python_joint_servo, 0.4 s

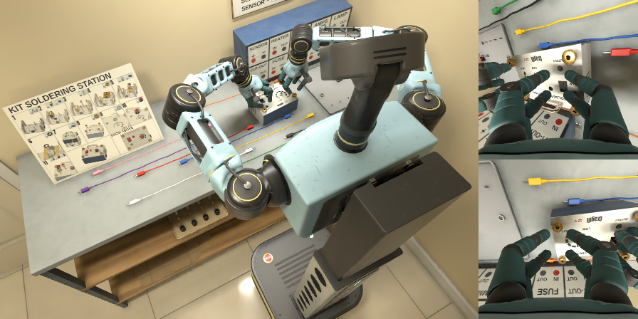R joints 88 42 -91 98 84 -85 -33, 507 -166 113, 9 0 -100, 2 100 0, 23, tips 19 -19 131, 19 20 131, -19 19 131, -19 -19 131. L joints 100 13 -119 73 -45 49 122, 519 -47 91, -6 -49 -87, 10 86 -50, 20, tips 19 17 130, 19 -20 131, -19 -19 131, -19 16 130. Torso joints 664. Base. Camera -211 353 963, 51 -20 -84, -43 -90 -5
right.servo_j([1.537, 0.740, -1.588, 1.713, 1.460, -1.486, -0.570])
right.gripper.move(0.023)
right.move_thumb(0.019, -0.019, 0.131)
right.move_index(0.019, 0.020, 0.131)
right.move_middle(-0.019, 0.019, 0.131)
right.move_ring(-0.019, -0.019, 0.131)
left.servo_j([1.748, 0.233, -2.076, 1.275, -0.781, 0.852, 2.133])
left.gripper.move(0.020)
left.move_thumb(0.019, 0.017, 0.130)
left.move_index(0.019, -0.020, 0.131)
left.move_middle(-0.019, -0.019, 0.131)
left.move_ring(-0.019, 0.016, 0.130)
torso.move(0.664)
base.move(0.000, 0.000, 0.000)

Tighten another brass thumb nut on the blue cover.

right.servo_j([1.520, 0.745, -1.630, 1.706, 1.447, -1.429, -0.575])
right.gripper.move(0.013)
right.move_thumb(0.019, -0.013, 0.131)
right.move_index(0.019, 0.016, 0.131)
right.move_middle(-0.019, 0.014, 0.131)
right.move_ring(-0.019, -0.013, 0.131)
left.servo_j([1.727, 0.226, -2.078, 1.262, -0.784, 0.845, 2.120])
left.gripper.move(0.037)
left.move_thumb(0.019, 0.034, 0.134)
left.move_ring(-0.019, 0.033, 0.133)
torso.move(0.663)
